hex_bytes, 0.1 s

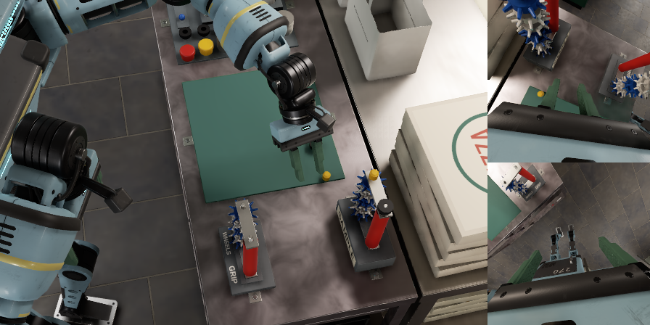R -232 931 461, 0 100 0, -21 0 -98, 110. L 137 1220 718, 21 84 -50, -92 -1 -40, 34. Base. Camera 1334, 0 86 52, 100 0 0

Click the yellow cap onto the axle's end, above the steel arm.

80080080080080080000075C75287C81B7FB7BBB0B800800800
